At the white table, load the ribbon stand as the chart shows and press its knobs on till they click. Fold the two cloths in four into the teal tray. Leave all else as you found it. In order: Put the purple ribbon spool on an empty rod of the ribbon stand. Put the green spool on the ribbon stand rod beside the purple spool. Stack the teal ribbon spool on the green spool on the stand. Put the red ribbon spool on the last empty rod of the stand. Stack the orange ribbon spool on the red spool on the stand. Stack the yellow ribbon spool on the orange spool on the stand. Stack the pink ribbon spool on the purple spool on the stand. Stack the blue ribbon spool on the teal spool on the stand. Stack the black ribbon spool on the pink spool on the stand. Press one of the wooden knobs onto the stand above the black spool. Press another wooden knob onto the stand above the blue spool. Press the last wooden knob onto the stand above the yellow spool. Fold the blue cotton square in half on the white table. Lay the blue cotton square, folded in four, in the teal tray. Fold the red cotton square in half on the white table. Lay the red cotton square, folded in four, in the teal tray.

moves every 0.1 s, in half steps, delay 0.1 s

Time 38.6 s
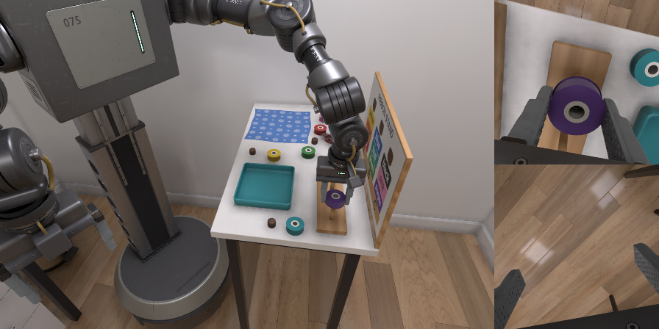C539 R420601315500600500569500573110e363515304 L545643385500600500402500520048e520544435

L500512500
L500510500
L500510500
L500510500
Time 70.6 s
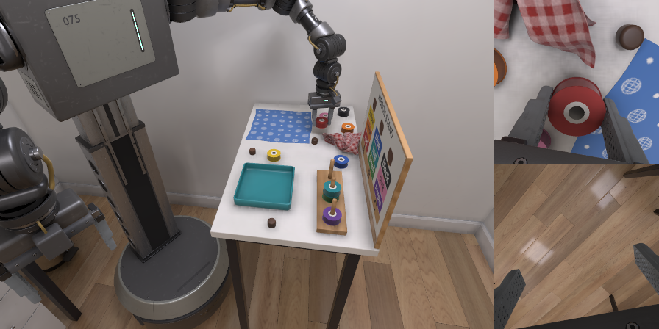C539 R420601315500600500569500573110e363514304 L560654500500600499400500497048e527546534

L494444423502502500500e518476466
L494450417502504500500e522482456
L493462412502504500500e523486446
L490474406500506500500e526490435
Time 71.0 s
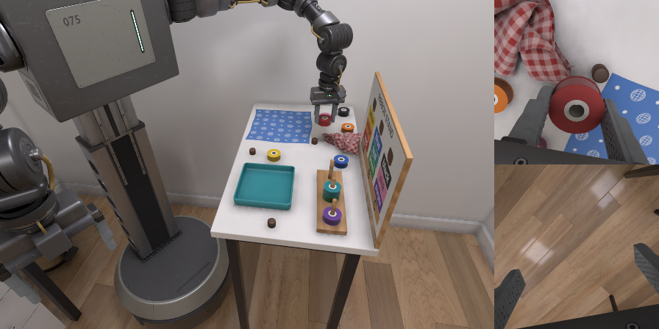C539 R420601315500600500569500573110e363515304 L559643483501600500400501499048e530542529

L490480404500506500500
L490482404500506502500
L490482402500506502500
L492480402500506500500
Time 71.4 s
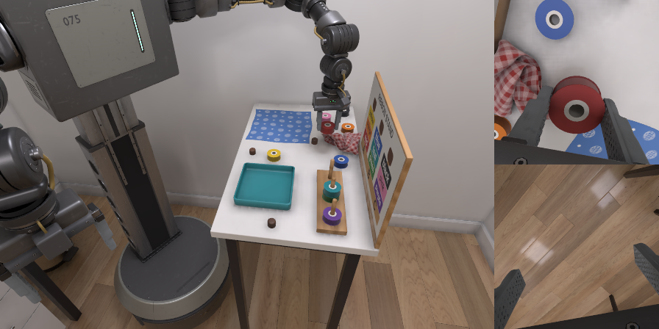C539 R420601315500600500569500573110e363515304 L556639463500600500400500503048e535540514

L490482404500506500500
L490484404500506500500
L492488404500506500500
L494494406500506498500
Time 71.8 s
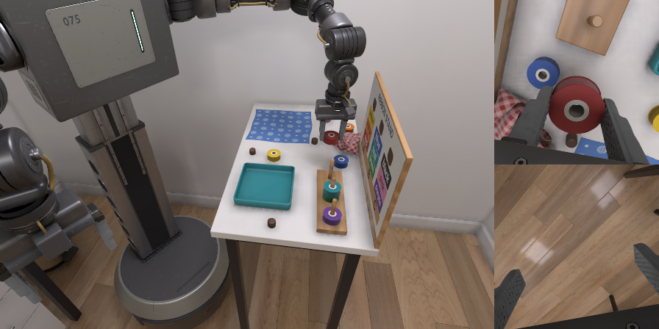C539 R420601315500600500569500573110e363515304 L554635443500600501400500507048e538539496

L492506418
L494514437498504500500
L498524468
L499526490
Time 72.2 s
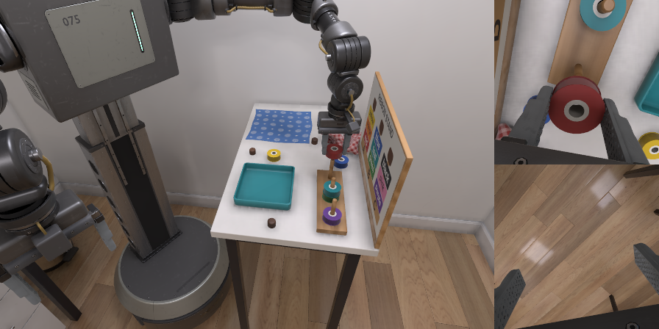C539 R420602315500600500569500573110e363515304 L553637427500600500401500511048e538540480

L500518500
hold
L500500500
hold
